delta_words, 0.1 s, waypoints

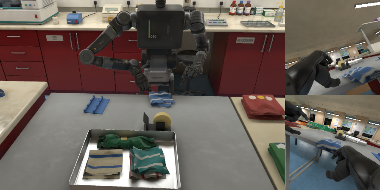R 47 745 1303, 47 80 -37, 5 -45 -89, 28, tips 15 17 124, 15 77 126, 6 44 74, -10 40 66, -21 39 60. L 232 645 1267, -54 41 -73, 1 88 48, 41, tips 15 -8 124, 15 -85 125, 7 -43 74, -10 -40 66, -21 -39 59. Base. Camera 1520, 0 51 86, 100 0 0

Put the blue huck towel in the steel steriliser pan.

R left 4 up 3 near 3 tipnear 15 tipright 4 open 7t500495500i500505500m500500500r500500501l500500500 L left 18 down 30 away 20 tipnear 5 close 1t500500500i500501500m500500500r500500499l500500500 B500500500
